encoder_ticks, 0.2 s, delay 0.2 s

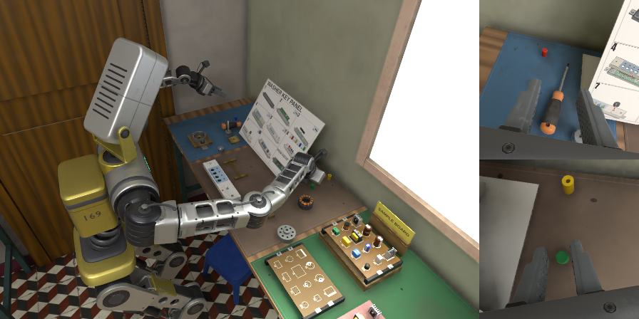R joints 79 12 -79 42 -109 53 8, 708 -89 43, 53 22 -82, 40 -92 1, 25. L joints 80 82 -73 98 -108 47 22, 559 458 200, 81 1 -59, 1 -100 -1, 40. Torso joints 334. Base. Camera 27 -795 932, 34 69 -64, 90 -45 0
2942,2180,1145,2531,812,2648,2142,25,2962,2980,1222,3162,814,2580,2299,40,334,0,0,2048

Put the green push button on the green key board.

2929,2174,1142,2517,810,2631,2135,25,2962,2980,1222,3162,814,2579,2299,40,334,0,0,2048
